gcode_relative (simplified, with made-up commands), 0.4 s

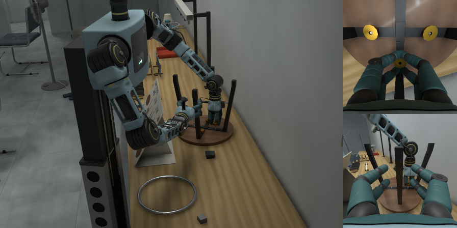R 266 232 250, 16 99 0, 99 -16 0, 46, tips 19 -31 131, 19 31 131, -19 31 131, -19 -31 131. L 351 417 61, 0 -1 -100, 16 99 0, 0, tips 20 3 130, 19 -3 131, -19 -3 131, -19 4 130. Base. Camera 531 -1342 1025, -20 87 -46, 98 20 -5

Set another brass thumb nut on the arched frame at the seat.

T1 G91 G1 X0.0 Y0.0 Z0.0 A0.0 B0.0 C0.0 S46.1
T2 G91 G1 X0.5 Y-0.8 Z-9.0 A0.5 B0.4 C0.0 S0.0
